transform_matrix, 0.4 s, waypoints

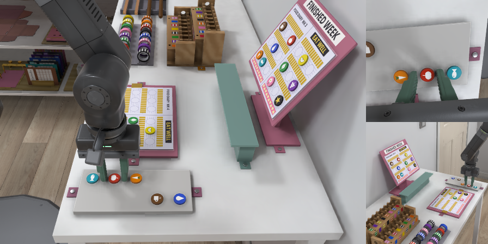R 447 -173 27, 0 0 -100, -99 14 0, 32. Camera 482 -629 564, 17 73 -66, 98 -18 5
matrix: -0.143 -0.990 -0.002 0.447 -0.990 0.143 0.000 -0.173 0.000 0.002 -1.000 0.027; gripper: 0.032

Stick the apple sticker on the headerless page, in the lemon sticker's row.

matrix: -0.143 -0.990 -0.002 0.447 -0.990 0.143 0.001 -0.173 0.000 0.002 -1.000 0.024; gripper: 0.017
